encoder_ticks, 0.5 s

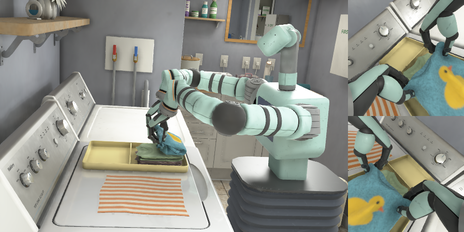R joints 87 53 -64 105 107 -91 91, 486 -70 105, -30 14 -94, 94 20 -27, 7, tips 14 31 104, 17 51 105, 3 50 104. L joints 92 51 -70 104 107 -88 95, 483 49 105, -29 -15 -94, -95 17 27, 5, tips 14 -32 103, 18 -50 105, 4 -49 104. Torso joints 269. Base. Camera 583 1299 529, -11 -96 -26, -99 9 8
3035,2652,1317,3242,3270,1016,3087,7,14,31,104,17,51,105,3,50,104,3091,2628,1253,3233,3266,1048,3134,5,14,-32,103,18,-50,105,4,-49,104,269,0,0,2048

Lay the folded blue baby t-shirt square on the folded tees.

3016,2639,1307,3252,3193,1040,3122,0,14,44,98,17,42,101,3,46,103,3055,2630,1260,3237,3195,1085,3100,0,14,-44,98,17,-41,102,4,-46,103,269,0,0,2048
